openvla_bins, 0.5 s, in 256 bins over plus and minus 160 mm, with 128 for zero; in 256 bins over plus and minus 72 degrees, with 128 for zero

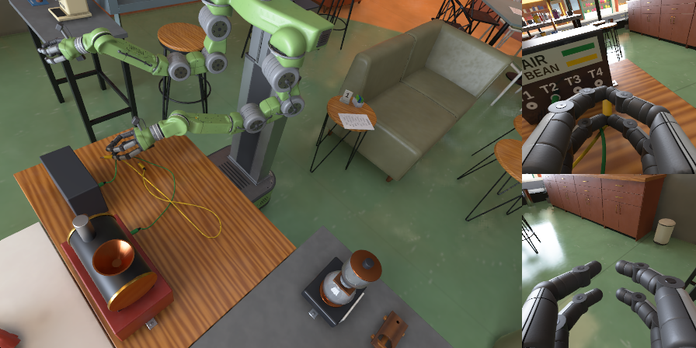R -839 -477 1155, -98 9 18, 4 -78 63, 15, tips 18 -15 147, 18 15 146, -18 16 146, -18 -16 146. L -529 -82 1054, -88 43 -18, -44 -62 65, 0, tips 18 2 145, 18 -6 148, -18 -9 147, -18 7 146. Base. Camera 942, 19 -61 -77

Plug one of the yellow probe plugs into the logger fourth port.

128 128 128 128 128 128 30 128 128 128 128 128 128 128 128 128 128 128 128 111 134 136 128 112 104 0 128 128 128 128 128 128 128 128 128 128 128 128 128 128 128
